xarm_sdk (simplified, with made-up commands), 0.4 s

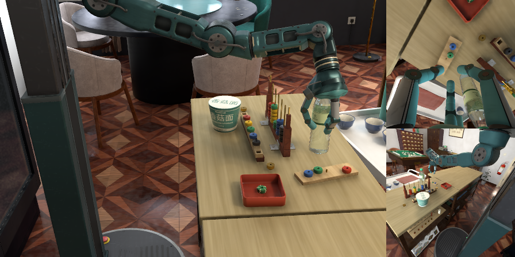R 650 -240 965, 0 0 -100, -13 99 0, 32, tips 0 -24 152, 21 12 152, -21 12 152. Base. Camera 222 -1224 1492, 6 89 -46, 100 -9 -4
arm.set_servo_cartesian([649.9, -239.5, 964.6, -180.0, -0.2, -172.5])
arm.set_gripper_position(181)
arm.move_thumb(0.0, -23.9, 152.1)
arm.move_index(21.0, 12.1, 152.3)
arm.move_middle(-20.8, 12.0, 152.4)
base.move(0.0, 0.0, 0.0)

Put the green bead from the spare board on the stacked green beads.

arm.set_servo_cartesian([649.8, -239.7, 920.8, -180.0, -0.2, -172.5])
arm.set_gripper_position(179)
arm.move_thumb(0.0, -23.5, 152.1)
arm.move_index(21.1, 12.0, 152.3)
arm.move_middle(-21.3, 11.5, 152.4)
base.move(0.1, 0.0, 0.0)
